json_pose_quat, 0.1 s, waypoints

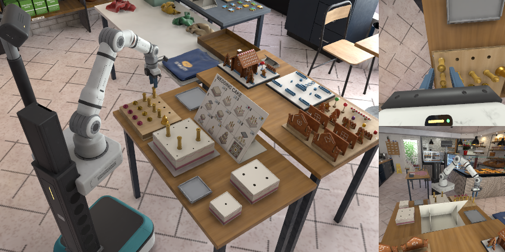R 637 62 129, 1 -1 -100, -39 -92 0, 38. Base. Camera -712 -1073 1330, 63 41 -66, 55 -84 1
{"arm": {"position": [0.637, 0.062, 0.129], "rotation": [0.002, 0.980, -0.199, 0.004], "gripper": 0.038}, "base": [0.000, 0.000, 0.000]}

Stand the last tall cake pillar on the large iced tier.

{"arm": {"position": [0.637, 0.061, 0.108], "rotation": [0.002, 0.981, -0.192, 0.002]}}
